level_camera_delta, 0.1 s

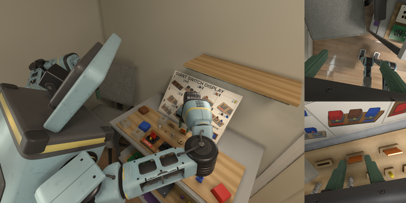R 212 606 558, 0 100 0, 73 0 -68, 40. L -362 537 772, 0 100 0, 74 0 -67, 110. Base. Camera 658, 3 60 80, 100 -5 0

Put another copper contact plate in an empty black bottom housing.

R500507500 L500500500 B500500500
